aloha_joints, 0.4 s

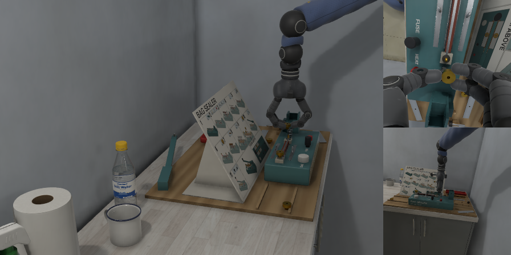R joints 109 50 -123 108 -69 5 125, 721 -358 125, 0 -1 -100, 94 35 0, 14, tips 0 -20 159, 15 16 160, -15 17 160. Torso joints 829. Base. Camera 118 1112 657, 54 -78 -32, -83 -56 -3
[1.897, 0.869, -2.154, 1.888, -1.201, 0.085, 2.185, 0.09, 0.000, -0.020, 0.159, 0.015, 0.016, 0.160, -0.015, 0.017, 0.160, 0.829, 0.000, 0.000, 0.000]

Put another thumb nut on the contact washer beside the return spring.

[1.884, 0.862, -2.154, 1.916, -1.188, 0.075, 2.209, 0.07, 0.000, -0.018, 0.158, 0.015, 0.015, 0.160, -0.015, 0.015, 0.160, 0.829, 0.000, 0.000, 0.001]
